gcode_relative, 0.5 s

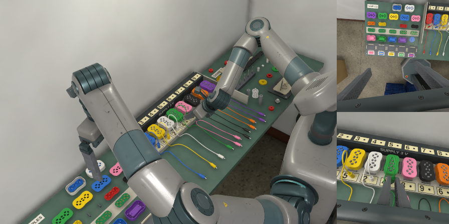R 616 -236 71, 64 -12 -76, -19 -98 0, 11. L 524 379 522, 0 0 -100, 0 -100 0, 128. Base. Camera 68 801 1264, 38 -60 -70, -88 -48 -7

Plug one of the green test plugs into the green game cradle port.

T1 G91 G1 X-0.3 Y0.3 Z-0.8 A0.0 B-1.0 C0.1 S0.2
T2 G91 G1 X0.0 Y-0.3 Z0.1
